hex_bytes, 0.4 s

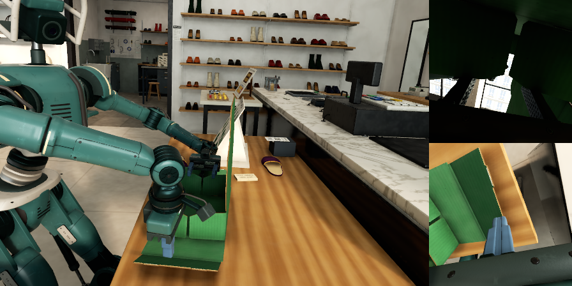R -78 406 614, 0 98 20, -17 20 -96, 0. L -25 396 1054, -10 8 -99, 99 0 -10, 72. Base. Camera 484, 1 26 96, 100 -5 0

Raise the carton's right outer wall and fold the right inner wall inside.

854930A8C8F68918A8FF8800800800800800800571800800800
